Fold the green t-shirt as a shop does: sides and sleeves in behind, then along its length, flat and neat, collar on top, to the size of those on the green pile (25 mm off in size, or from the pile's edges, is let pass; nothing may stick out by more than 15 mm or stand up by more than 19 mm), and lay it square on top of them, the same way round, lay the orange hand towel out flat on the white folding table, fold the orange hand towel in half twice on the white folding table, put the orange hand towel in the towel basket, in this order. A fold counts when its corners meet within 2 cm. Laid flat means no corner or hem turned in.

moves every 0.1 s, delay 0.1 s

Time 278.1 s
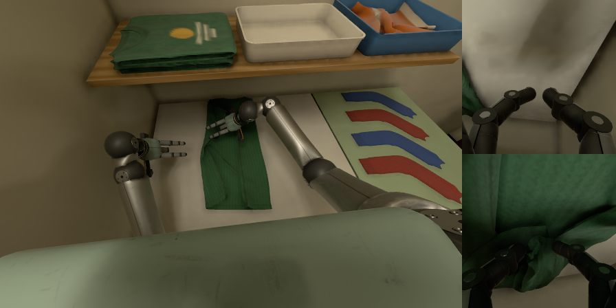C559 R494658383461585536414481453029t500476645i523601630m500522647r477601630e568614300 L426640337499588547401505489007t500513645i523399630m500489646r477401632e453635237 E494559

Rm500499500
Rr500501499
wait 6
R501493499501500499500
R501487500
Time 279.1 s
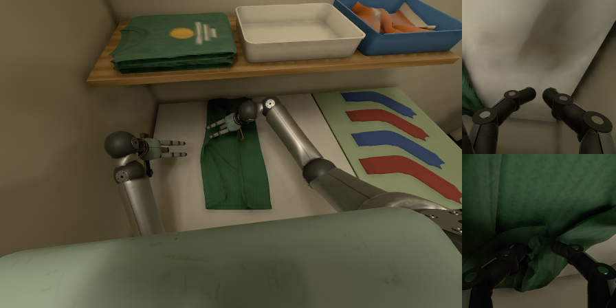C559 R494657383462585537414481453027t500477645i523603629m500521646r477601630e568614300 L426640337499588547401505489007t500513645i523399630m500489646r477401632e453635237 E494559

R501484500501500499500
R500484499502500499500
R501485500502501498500
R502486502502501498500
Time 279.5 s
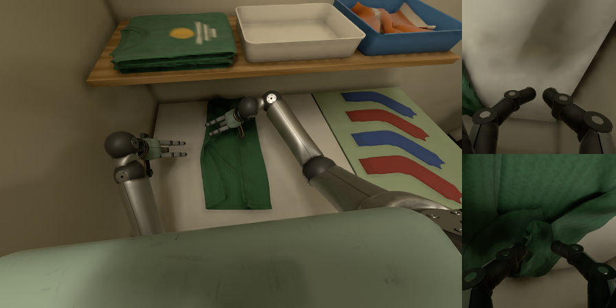C559 R495650384464585539413484454027t500477645i523603629m500521646r477601630e568613302 L426640337499588547401505489007t500513645i523399630m500489646r477401632e453635237 E494559

R501486505502501499500
R501487508502501499500
R500489511502502499500
R500490513
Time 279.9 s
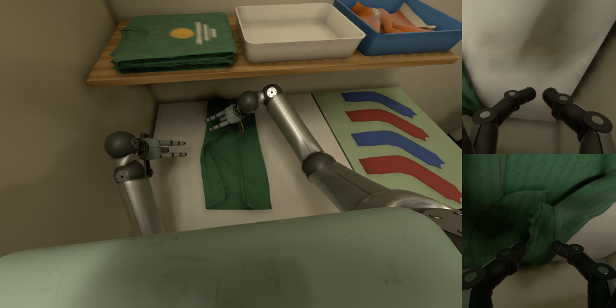C559 R495645387466584542412487455027t500477645i523603629m500521646r477601630e567610305 L426640337499588547401505489007t500513645i523399630m500489646r477401632e453635237 E494559

R500491514501501500500
R500493513502501500500
R500496507
L500499499
